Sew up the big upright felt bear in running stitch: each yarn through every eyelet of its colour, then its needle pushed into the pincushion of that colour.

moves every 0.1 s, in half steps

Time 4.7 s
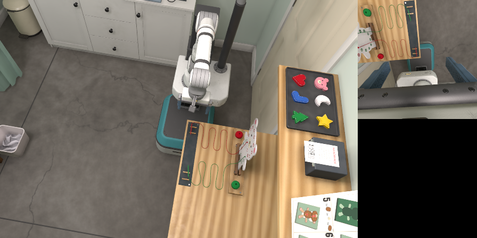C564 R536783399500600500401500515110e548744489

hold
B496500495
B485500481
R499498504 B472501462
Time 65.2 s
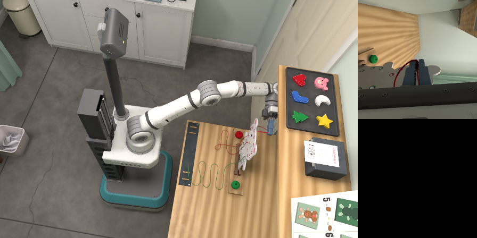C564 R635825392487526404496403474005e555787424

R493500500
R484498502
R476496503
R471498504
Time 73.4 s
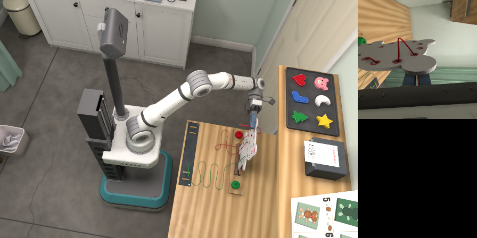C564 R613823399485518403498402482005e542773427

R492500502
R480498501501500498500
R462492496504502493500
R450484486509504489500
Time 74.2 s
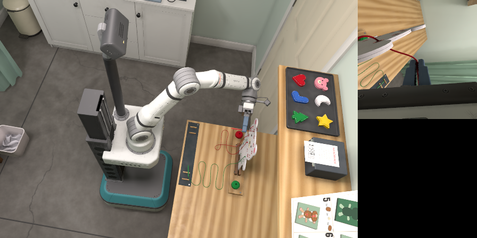C564 R599815389486539409476409465005e527759419

R456458447527512477500
R447462453529512486500
R435466457528516497500
R424466459527518506500
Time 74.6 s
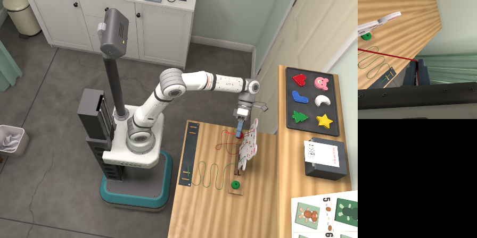C564 R588807379481558421465420451005e512750410

R423468461527518511500
R423470461527518511500
R420468461527518511500
R418466460527516511500
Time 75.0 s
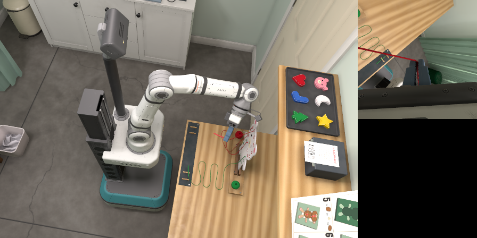C564 R572801371468570437464429440005e500746405

R419464456527514511500
R418460450526514512500
R415456443524512511500
R414452438522508510500
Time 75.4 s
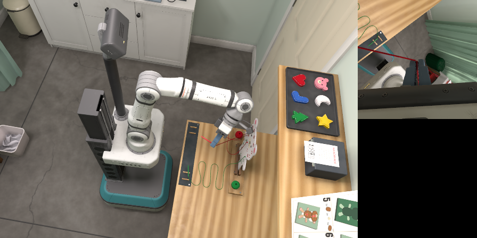C564 R555793361458578454463439430005e489743401

R411446428521504509500
R411444421519502508500
R410442418516502506500
R408442417514500504500
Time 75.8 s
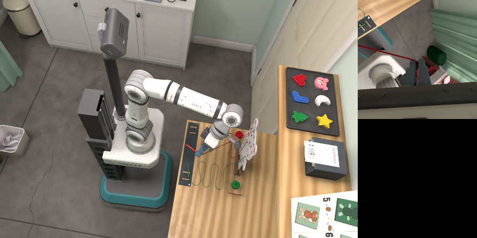C564 R537781345454582466464448422005e479742401

R405444420511498502500
R403446421507498500500
R402448423504496498500
R400450423502496494500
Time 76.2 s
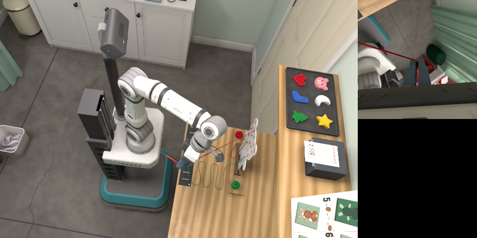C564 R518771329457585471465455418005e474742403

R397452427500496493500
R395452427498496492500
R396452426497496491500
R396452426497496491500
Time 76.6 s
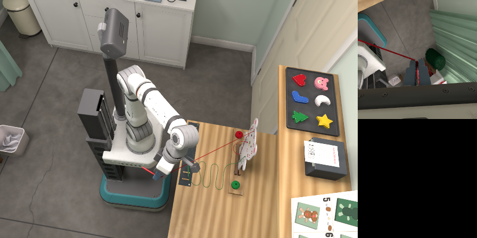C564 R497761315465589471464458417005e472742406

R397454424493496493500
R396456418487494494500
R395456416483492496500
R393456412479492496500
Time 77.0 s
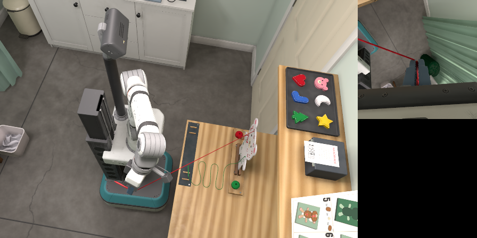C564 R476752299472588463466454418005e474742403

R396460411473492497500
R393460407469492499500
R395460409468490501500
R398460408467490499500
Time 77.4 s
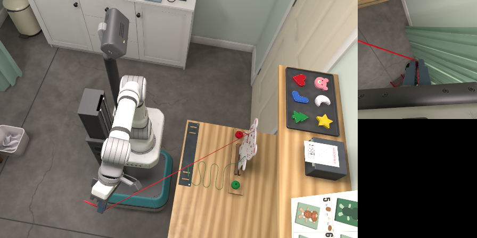C564 R456744282477580444471440426005e474742397

R398460408468492498500
R402462413469492499500
R417468426476494501500
R432474440483496501500
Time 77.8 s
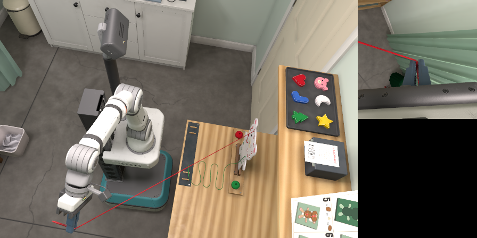C564 R438737267482569430474428436005e470744387

R451482455
R468488469496500499500
R480490479
R487492487
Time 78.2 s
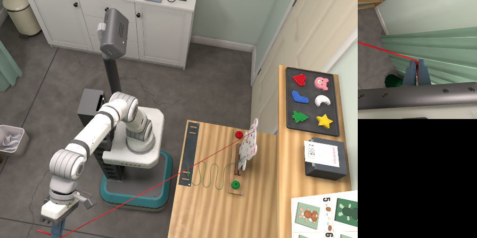C564 R431734261482567428474426438005e466746378

R494496491
hold
hold
hold
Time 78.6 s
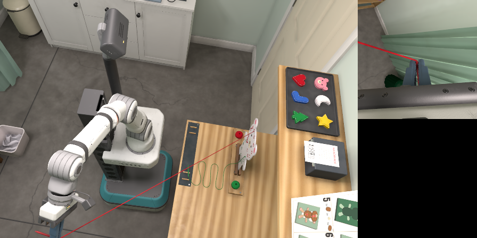C564 R430734260483567428474426438005e465746377

hold
R498500499
hold
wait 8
R507496504497502498500
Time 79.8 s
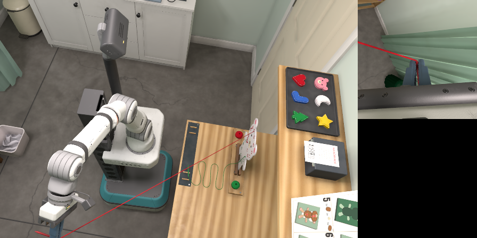C564 R430734260483567428474426438005e465746377

R516490513496504495500
R533482529494508491500
R550476540493512486500
R569466558490518479500
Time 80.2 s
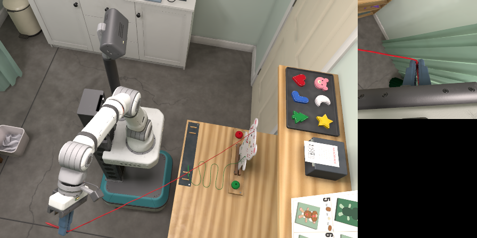C564 R438730267483564425464425444005e468744384

R584460573488520475500
R594456582486522471500
R601452586484524470500
R601452586483526467500
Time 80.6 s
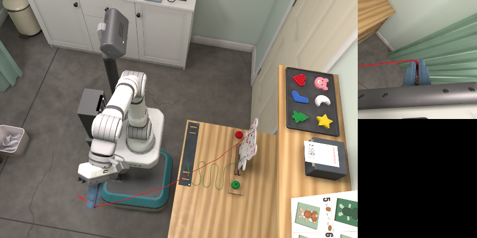C564 R458720284482559421440430461005e474742402

R603452588483526467500
R603452588483524467500
R601452586485524468500
R596452583485524468500
